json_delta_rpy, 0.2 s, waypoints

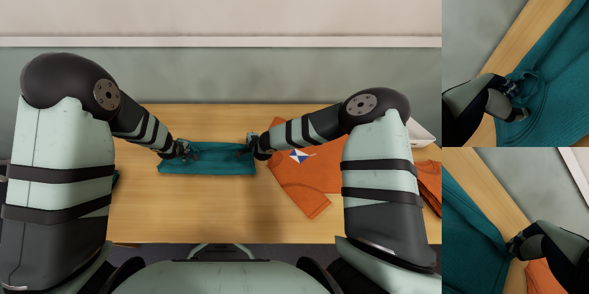R 577 -133 26, 28 0 -96, 96 0 28, 0, tips 11 35 103, 18 38 104, 3 41 106, -11 38 102. L 513 158 25, -1 0 -100, -100 1 1, 36, tips 12 -15 104, 18 -63 105, 3 -64 105, -10 -64 102. Base. Head 0 52. Camera 130 0 584, 61 0 -79, 0 -100 0

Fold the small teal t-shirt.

{"right": {"position": {"x": 0.6, "y": 0.0, "z": 0.5}, "rotation": {"roll": 0.0, "pitch": 0.2, "yaw": -0.1}, "thumb": {"thumb_x": 9.5, "thumb_y": 38.2, "thumb_z": -27.6}, "index": {"index_x": -4.0, "index_y": -23.9, "index_z": -16.2}, "middle": {"middle_x": 2.5, "middle_y": -15.3, "middle_z": -9.2}, "ring": {"ring_x": 0.0, "ring_y": 0.3, "ring_z": 0.0}}, "left": {"position": {"x": 0.1, "y": 0.2, "z": -4.2}, "rotation": {"roll": 0.0, "pitch": -0.1, "yaw": 0.0}, "grip": 0.45, "thumb": {"thumb_x": -0.6, "thumb_y": 0.4, "thumb_z": 0.9}, "index": {"index_x": 0.0, "index_y": 0.1, "index_z": 0.0}, "middle": {"middle_x": 0.0, "middle_y": 0.1, "middle_z": 0.0}, "ring": {"ring_x": -0.1, "ring_y": 0.5, "ring_z": 0.0}}, "base": {"forward": -0.1, "left": 0.0, "turn_left": 0.0}}
